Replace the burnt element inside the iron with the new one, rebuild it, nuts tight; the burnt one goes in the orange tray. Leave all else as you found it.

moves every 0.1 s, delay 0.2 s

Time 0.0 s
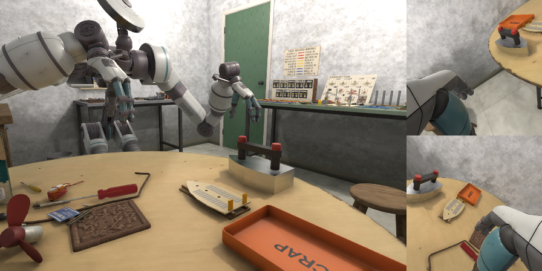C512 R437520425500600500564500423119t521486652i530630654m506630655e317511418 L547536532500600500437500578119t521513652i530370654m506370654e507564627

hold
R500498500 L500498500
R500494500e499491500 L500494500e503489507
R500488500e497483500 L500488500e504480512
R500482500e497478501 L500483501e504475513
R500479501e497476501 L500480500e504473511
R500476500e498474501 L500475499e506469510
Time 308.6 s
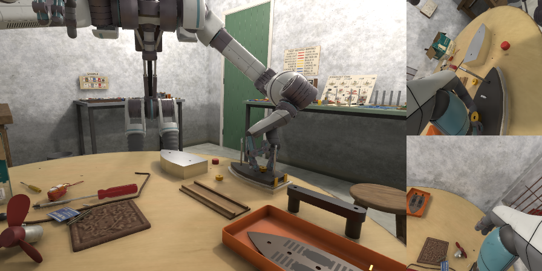C512 R422466391499600500525500403119t521486652i530630654m506630655e308447442 L545557421497594465599499489008t521462653i524423655m509445579e581497543

L500500499501505500500
hold
hold
L499501499501501500500t500496499i500504499
L499501499501502499500t501500500i500499500
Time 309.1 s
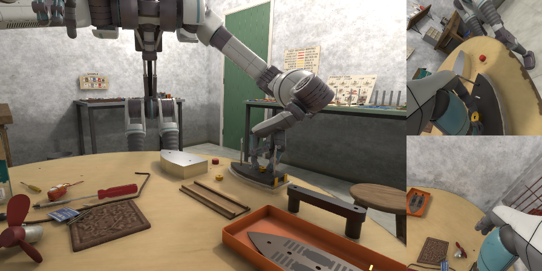C512 R422466391500600500525500403119t521486652i530630654m506630655e308447442 L545557421483594469588500452009t522462653i524423655m509444579e579495530

L500501499500502499500t500501500
L500501499500502500500i500499500
L499500500500487500500t500501500
L497500501500462500500t500502500i500499500
L497500502500450500500t500504500i500496500
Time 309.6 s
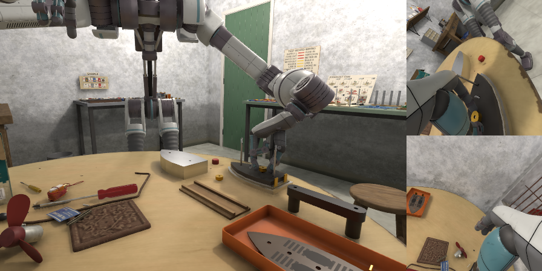C512 R422466391500600500525500403119t521486652i530630654m506630655e308447442 L545558420483594471587500450011t522464653i524421655m509444579e579495529

L498499502499451500500t500503500
L497499500498455500500i500496500m500500501e496507544
L497499499498457500500i499498500m500501506e480522539
L497499499498457500500m500500507e470531533
L497500499499457500500m500500507
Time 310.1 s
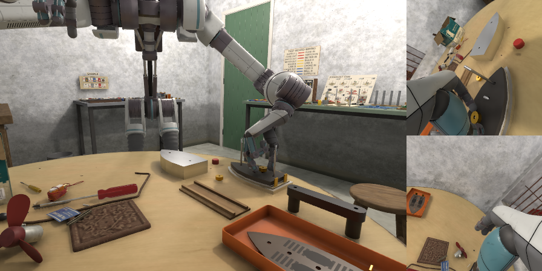C512 R422466391500600500525500403119t521486652i530630654m506630655e308447442 L544558421509594469596499526016t522467653i524417655m509444579e580498551

L498498498499457499500m499500507e454539516
L499498497498456499500m499501503
L499500498499455498500t499497500i500503500m500501506
L499499497500453498500t499494500i500507500m500501504
L499498497500454498500t500491500i501507500
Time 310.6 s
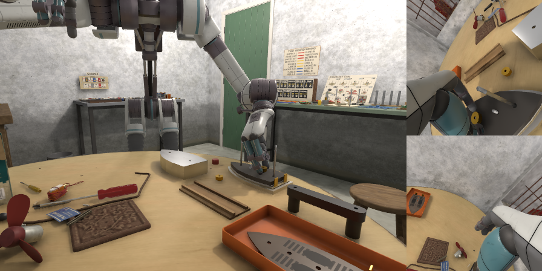C512 R422466391500600500525500403119t521486652i530630654m506630655e308447442 L544557420528595484548500587016t522467653i523416655m508445589e558517562

L499498498499469498500t500496500i501505500e443524482
L500499499499486498500t501499500i500502500
L501500500500495498500t502495498i501505498m500500499
L501500500500500498500t502491497i501509497m500501496
L500500501500516499500t501489497i501511497
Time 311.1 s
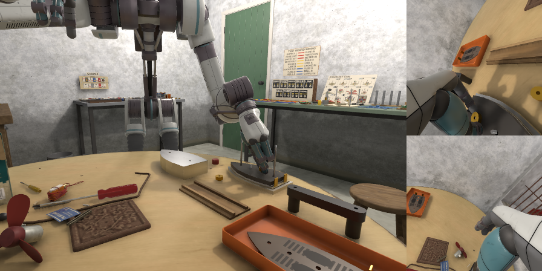C512 R421466391500600500525500403119t521486652i530630654m506630655e308447442 L544557420533594504488500599010t520464654i524421655m508446593e528533555

L500500502500534500500m500500496
L501500503500543501500m500500496
L502500503500543501500t500489497i501508498m500500496
L503500502500543502500m500500496e570453505
L503500502500543502500
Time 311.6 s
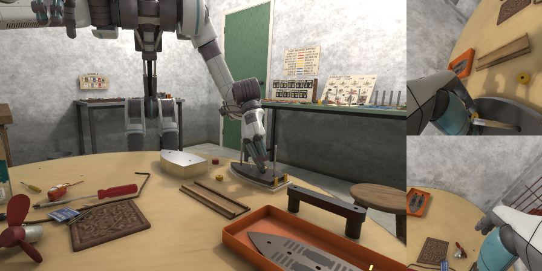C512 R421466391500600500525500403119t521486652i530630654m506630655e308447442 L544557420534594491528500596008t522463653i524424655m509446588e547524561

L503500501500542502500m500500496e551456487
L503501501501542502500
L503501501501543502500t499490498m500500496e523477472
L503501500501544502500
L503501499501545501500m500499498
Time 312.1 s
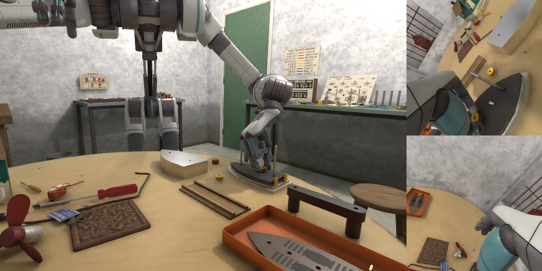C512 R422466391500600500525500403119t521486652i530630654m506630655e308447442 L544557421518594470588499548007t522463653i524424655m509446582e577502557

L503501498501550501500
L503500498502552501500t499493498i501506498m500499499
L501500497502536501500t500498499i500502499m500501500
L500500498501515500500t500501500i500499500
L499500499501505500500m500501501
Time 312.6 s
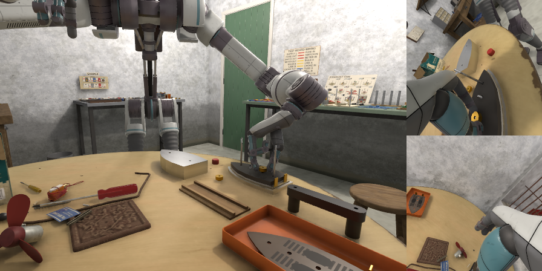C512 R422466391499600500525500403119t521486652i530630654m506630655e308447442 L545557421487594467593500463008t522462653i524424655m509445579e580496534

L499499500501498500500t500501500i500499500
L498500500500477499500t500501500i500499500
L498501501500455499500t500503500i500497500
L498500502500449500500t500504500i499496500
L498499501499451500500i499495500
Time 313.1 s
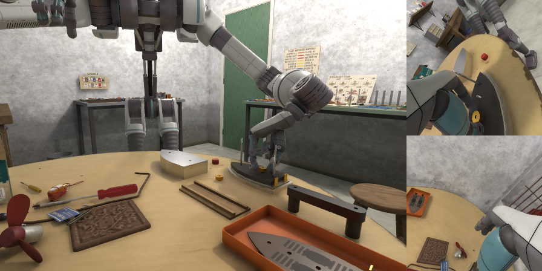C512 R422466391500600500525500403119t521486652i530630654m506630655e308447442 L544558420488594469593500463010t522464653i523422655m509446580e579496533

L496499499498454500500t500501500i499496500m500500502e486518543
L497499499498456500500i500498500m500500507e472530537
L498500499498457500500m500500508e465533530
L498498498498457499500m500500508e458535521
L498499499499457499500m500499506
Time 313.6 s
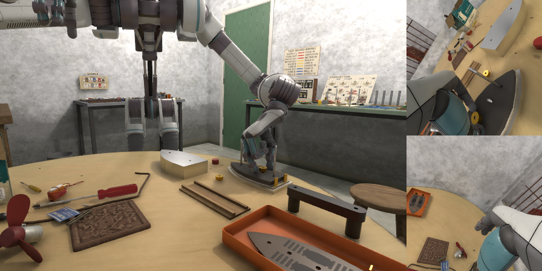C512 R422466391500600500525500403119t521486652i530630654m506630655e308447442 L544558420516595472587499549017t522468653i523416655m509446582e574504556

L498500499499456499500t499499500i500501500m500499505e434546503
L499499497499455498500t499495500i500505500
L499499497500453498500t500492500i501508500
L500498497500461498500t500496500i500505500
L499499499500479498500t500497499i500502499m500500499
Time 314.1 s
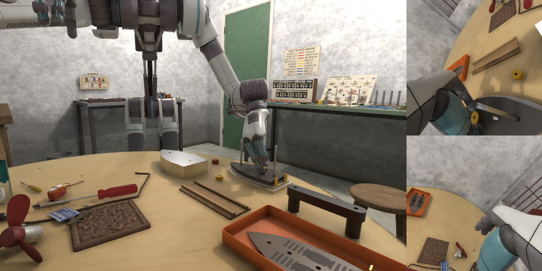C512 R422466391500600500525500403119t521486652i530630654m506630655e308447442 L544558420531595492525500597015t521467653i523417655m509446592e545525560

Lt501494498i501505498m500500496
Lt501491497i501508497
Lm500500496
L500500500500508499500t500491498i501508498m500500496
L500500501500526499500m500500496
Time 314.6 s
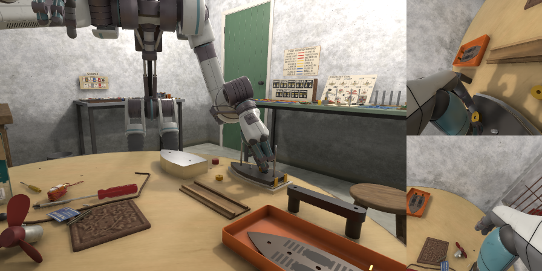C512 R422466391500600500525500403119t521486652i530630654m506630655e308447442 L544557420533594504489500599008t522462653i524422654m509445590e527533555

L500500503500540500500m500500496
L501500504500544501500m500500496
L502500503500543502500e572455510
L502500502500543502500i501508498m500500496
L502501502500543502500e556455491
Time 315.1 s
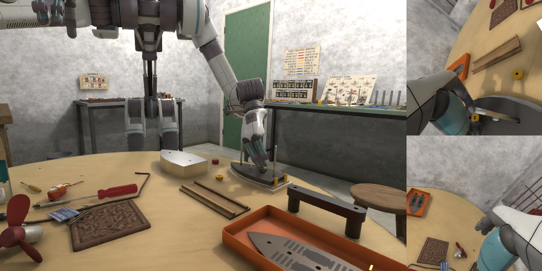C512 R422466391500600500525500403119t521486652i530630654m506630655e308447442 L544557420533593487538499592008t521462653i524423654m509445584e552522561

L503501502500542502500
L504501501501542502500m500499498e527474475
L504501500501543502500e515484467
L503501500501545502500e508490460
L503501499502549501500
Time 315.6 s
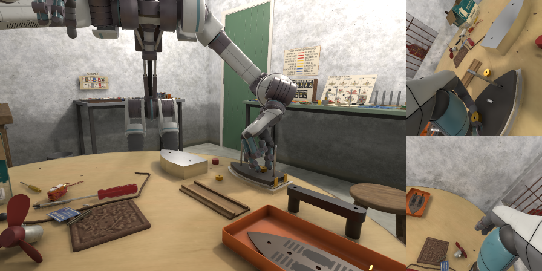C512 R422466391500600500525500403119t521486652i530630654m506630655e308447442 L544557421515593467592499538008t521462653i524423654m509445579e577501555

L503501498502554501500t501492498i501507498
L502500498502541501500t501496499i501503499
L501500498502520501500t501500500i500499500
L499500499501507500500t499501500
Lt499501500
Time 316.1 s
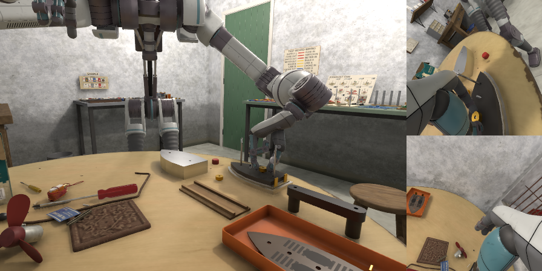C512 R422466391499600500525500403119t521486652i530630654m506630655e308447442 L545557421484594468589500455008t522462653i524422654m509444578e579496532

L499501501500484499500t499501500i500499500
L497501501500459499500t499502500
L497500502500449500500t499503500i499497500
L497498501499451501500t500502500
L497499500498454500500t500502500m500501502e491512543
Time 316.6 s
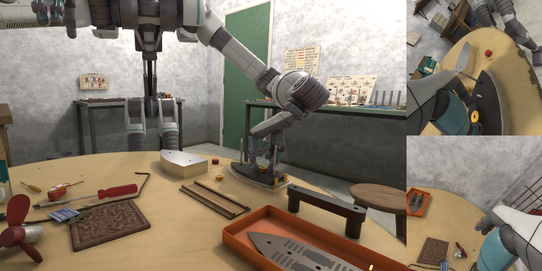C512 R422466391500600500525500403119t521486652i530630654m506630655e308447442 L545558420492594467597499476011t521464653i524421654m509444578e579497538

L497500499498455500500i500499500m500501507e474527538
L497500498498457500500i500499500e465534531
L498499498499457500500i500498500m500500507
L498498498499456499500m500500503e449540513
L499499498499456499500m499500507
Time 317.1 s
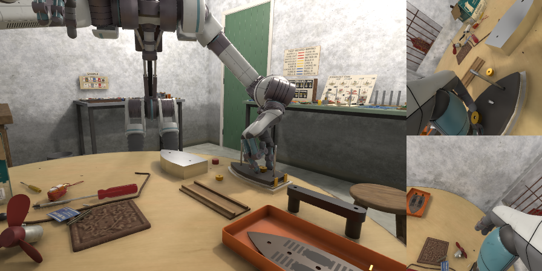C512 R422466391500600500525500403119t521486652i530630654m506630655e308447442 L544558420520594473581500558015t521467653i523418654m509445584e571507559

L499500498499455499500t500496500i500503500e425546495
L499499497499454498500t500493500i500506500
L499499497500457498500i501510500m500500502
L500499498500472498500t501500500i500504500
L500499499500488498500t501499500i500499500
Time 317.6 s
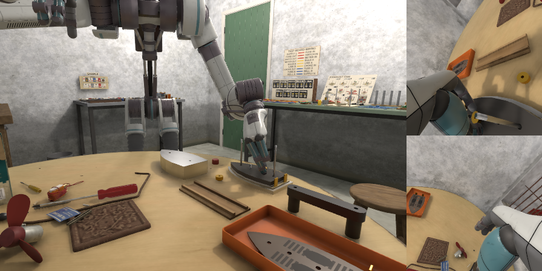C512 R422466391500600500525500403119t521486652i530630654m506630655e308447442 L545557420532594495513500599012t521464653i523419654m508446592e537529559

L500500500500496498500t502494499i500502499m500500499
L500500501500501499500t501489498i501506498m500501496
L500500501500517499500t501488497i501509497
L500500502500535499500t501490497m500500496
L501500503500544500500t501489497i501510498m500500496
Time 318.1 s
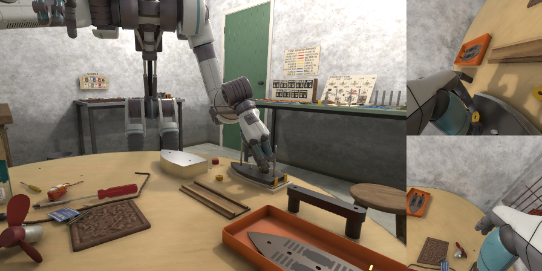C512 R422466391500600500525500403119t521486652i530630654m506630655e308447442 L545557420534594504488500599009t521463653i523421655m508446592e525534554

L502500503500545502500i501508498m500500496e577457514
L503501502500544502500m500500496
L503501501500543502500m500500496e564453495
L503501501501543502500e551458486
L503501501501543502500m500500496
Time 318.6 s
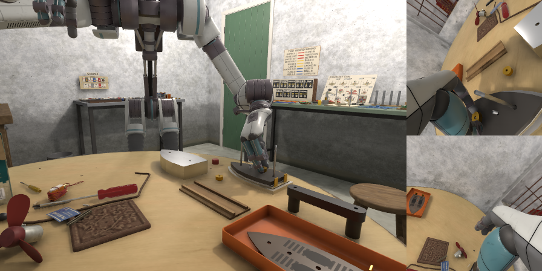C512 R422466391500600500525500403119t521486652i530630654m506630655e308447442 L544557420530593479558499581007t522462653i524423654m508446585e561515562

L504501500501543502500e523478470
L504501500501545502500e511488463
L503501499501548502500i501509498m500499498
L503501498501553501500
L502501498502548501500
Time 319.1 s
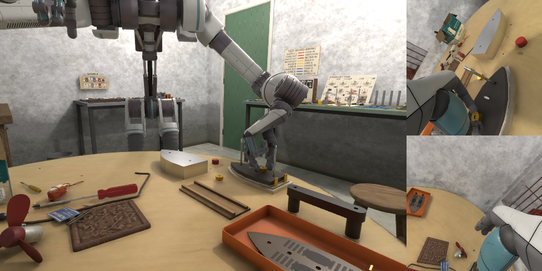C512 R422466391499600500525500403119t521486652i530630654m506630655e308447442 L545557421506594465599499514007t522461653i524423654m509446580e578500550

L501500498502528501500
L499500498
hold
hold
L500500500500500500500
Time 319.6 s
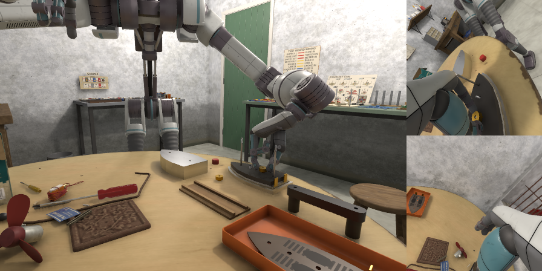C512 R422466391499600500525500403119t521486652i530630654m506630655e308447442 L545557420483594469588501452007t522461653i523423654m509445579e578497530

hold
hold
hold
L500500500
hold
hold
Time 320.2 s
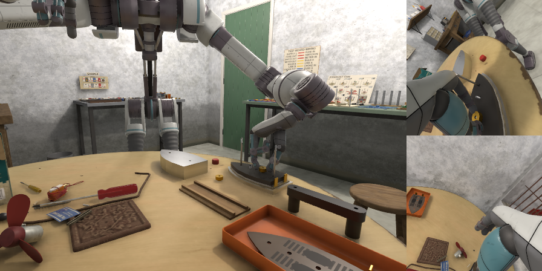C512 R422466391500600500525500403119t521486652i530630654m506630655e308447442 L545557421483594469588500453007t522461653i523423654m509445579e578497530

hold
L499501500500501499500t499493498i501508498m500499500
L499501499500502499500t500497499i501503499
L499501499501503500500t500501500i500499500m500501500
L499501499501499500500m500501500
L498502500500477499500i500499500
L497501501500455499500t500501500i500499500
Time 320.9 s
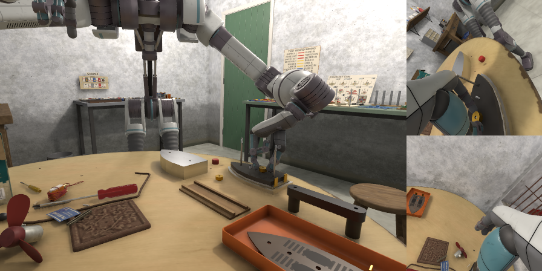C512 R422466391500600500525500403119t521486652i530630654m506630655e308447442 L545557420483594471587500450009t522463653i524422654m509445579e578496529

L497499503499448500500t500502500i499497500
L497499501498451501500t500504500i499496500
L497499499498454501500e485518543
L497499498498456500500m500500505e470530536
L497500499499456499500m500500507e462534529
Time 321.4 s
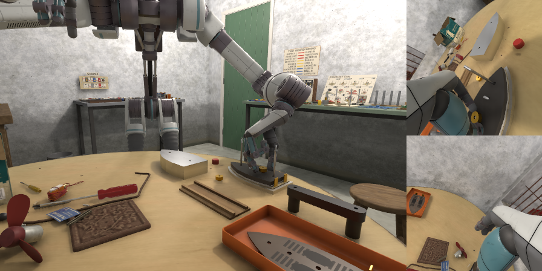C512 R422466391500600500525500403119t521486652i530630654m506630655e308447442 L545558421509594468596499526014t521466653i523418655m509445579e578500549

L498498498499456499500m500499509
L498499498498456499500m500500505e444542511
L499500498499455499500t500498500i500501500m500500508
L499500497499454499500t500495500i500504500
L499498496499453498500t500491500i501508500
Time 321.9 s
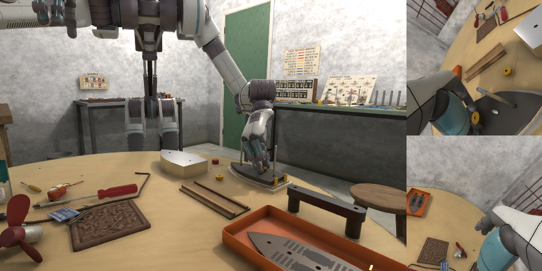C512 R422466391500600500525500403119t521486652i530630654m506630655e308447442 L544558420529594485547500588016t521467653i523417655m509445588e558518561

L499499498500462498500t500496500i501506500
L499498499500480498500t500502500i500504500
L500499499500493498500t500497499i500502499m500500499
L501500500500497498500t501493498i501506498m500500497
L500500501500508499500t501488497i501509497m500501496
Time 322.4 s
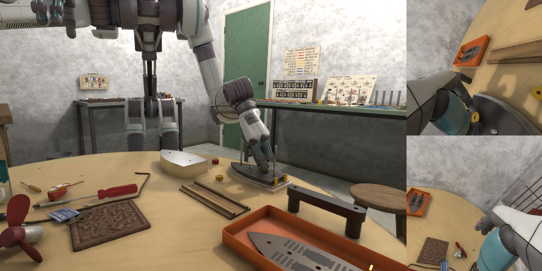C512 R421466391500600500525500403119t521486652i530630654m506630655e308447442 L544557420533594504488500599010t521464653i523422655m509445593e525534554

L499500502500527500500m500500496
L500500502500541500500m500500496
L502500503500545501500i501509498m500500496e575462518
L502500503500544502500m500500496
L502501502500544502500m500500496
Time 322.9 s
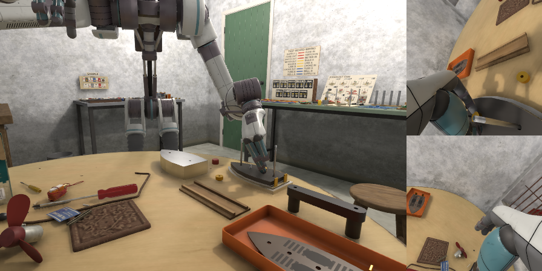C512 R422466391500600500525500403119t521486652i530630654m506630655e308447442 L544557420534594490529499596007t521462653i524423654m509445588e541528560

L502501501500544502500e558455490
L503501501501544502500m500500496
L503501501501544502500e529474473
L503501500501545502500m500500497
L503501500501546502500m500499497
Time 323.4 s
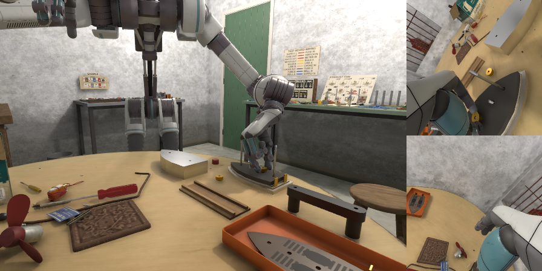C512 R422466391500600500525500403119t521486652i530630654m506630655e308447442 L544557421517594469590498544007t521462653i524423655m509445582e573505558

L503501499501551501500
L503501498501554501500t501492498i501507498m500499499
L502500498502538501500t500497499i500502499m500500501
L500500498502516500500t500501500i500499500m500501502
L499500499501505500500m500501501
